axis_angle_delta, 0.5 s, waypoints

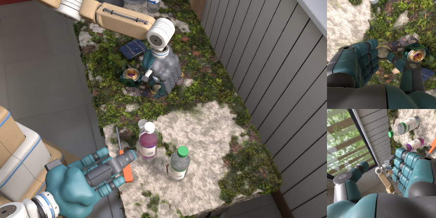R 591 25 355, 32 88 -34, -47 -16 -87, 75, tips 0 -52 180, 43 49 183, 14 49 183, -14 49 183, -43 49 183. L 495 462 97, 3 -1 -100, -100 2 -3, 25, tips 0 31 181, 43 -21 184, 14 -21 184, -14 -21 184, -43 -21 184. Camera 781 -204 1094, -19 49 -85, 89 45 7

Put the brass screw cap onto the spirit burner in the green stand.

right position: -0.1 0.0 0.0; rotation: -0.85 0.17 -0.49 0.1; gripper: 7.6; thumb: 0.0 -0.1 0.0; index: 0.0 0.0 0.0; middle: 0.0 0.0 0.0; ring: 0.0 0.0 0.0; little: 0.0 0.0 0.0
left position: 2.0 -7.0 8.4; rotation: -0.44 -0.47 0.77 30.8; gripper: 1.1; thumb: 0.0 -1.1 -0.3; index: 0.0 0.5 -0.2; middle: 0.0 0.5 -0.2; ring: 0.0 0.5 -0.2; little: 0.0 0.5 -0.2
